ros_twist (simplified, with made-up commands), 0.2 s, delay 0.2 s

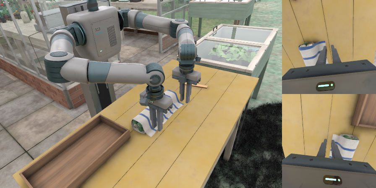R 706 -267 55, 0 0 -100, -100 0 0, 20. L 707 -27 55, 0 0 -100, 100 1 0, 20. Base. Camera 1078 -732 636, -58 60 -56, 76 64 -9

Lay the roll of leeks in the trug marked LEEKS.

right_twist: {linear: {x: -0.140, y: 0.173, z: 0.009}, angular: {x: 0.00, y: 0.02, z: 0.00}}
right_gripper: {position: 0.060}
left_twist: {linear: {x: -0.078, y: 0.171, z: 0.074}, angular: {x: 0.00, y: 0.00, z: 0.00}}
left_gripper: {position: 0.050}
cmd_vel: {linear: {x: 0.000, y: 0.000}, angular: {z: 0.00}}
